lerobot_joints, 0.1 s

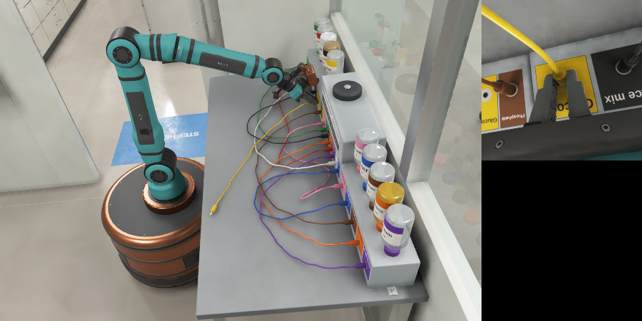R joints -8 -3 115 0 21 0, 757 102 60, 72 10 -69, -14 99 0, 13. Camera 733 -1285 1031, -16 72 -68, 99 12 -11
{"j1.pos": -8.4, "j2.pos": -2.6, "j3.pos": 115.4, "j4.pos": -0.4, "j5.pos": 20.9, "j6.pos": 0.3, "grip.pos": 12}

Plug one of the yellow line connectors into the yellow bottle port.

{"j1.pos": -8.4, "j2.pos": -2.9, "j3.pos": 115.9, "j4.pos": -0.2, "j5.pos": 19.8, "j6.pos": 0.1, "grip.pos": 0}
